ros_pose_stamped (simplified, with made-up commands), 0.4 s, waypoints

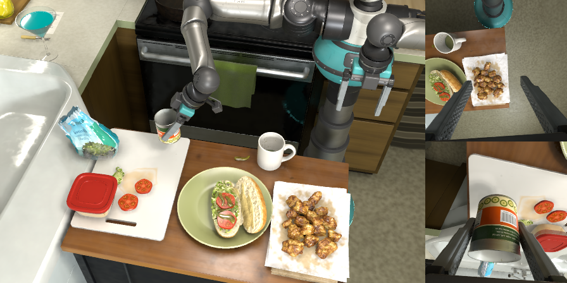R 303 -511 1050, 6 -52 -85, 99 13 -1, 67. L 339 -6 1271, 0 0 -100, 0 100 0, 80. Camera 1204 -187 2106, -63 -13 -76, -20 98 0
right_pose: {position: {x: 0.3027, y: -0.5108, z: 1.0497}, orientation: {x: 0.633, y: 0.725, z: -0.180, w: 0.202}}
right_gripper: {position: 0.0666}
left_pose: {position: {x: 0.3390, y: -0.0062, z: 1.2712}, orientation: {x: 0.000, y: 1.000, z: 0.000, w: 0.000}}
left_gripper: {position: 0.0800}

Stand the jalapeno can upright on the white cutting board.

right_pose: {position: {x: 0.3072, y: -0.5335, z: 0.9906}, orientation: {x: 0.645, y: 0.701, z: -0.205, w: 0.224}}
right_gripper: {position: 0.0612}
left_pose: {position: {x: 0.3391, y: -0.0062, z: 1.2711}, orientation: {x: 0.000, y: 1.000, z: 0.000, w: 0.000}}
